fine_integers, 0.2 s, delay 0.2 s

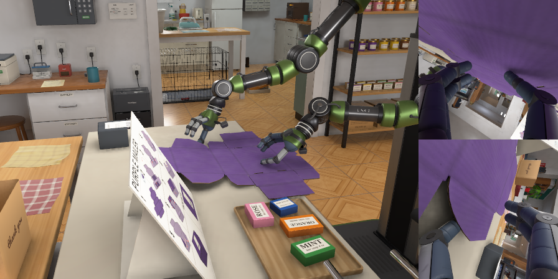R 797 -126 49, 69 58 -42, 21 40 89, 53, tips 0 -36 145, 12 34 146, -12 34 146. L 573 26 30, 72 -42 -56, 25 90 -36, 52, tips 0 35 145, 12 -34 146, -12 -34 147. Base. Camera 1019 1158 545, -20 -91 -36, -98 22 -1
79714,-12647,4862,7807,21400,12561,5311,0,-3581,14542,1151,3439,14632,-1152,3440,14632,57261,2640,2972,912,22142,-5491,5185,0,3480,14523,1152,-3415,14650,-1152,-3415,14650,0,0,0

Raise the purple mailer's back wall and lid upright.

77513,-10890,7697,3791,22075,12173,5270,0,-3602,14494,1151,3504,14652,-1152,3504,14652,57204,2604,1876,960,22159,-5425,5295,0,3521,14615,1151,-3405,14685,-1151,-3406,14685,3,8,-3
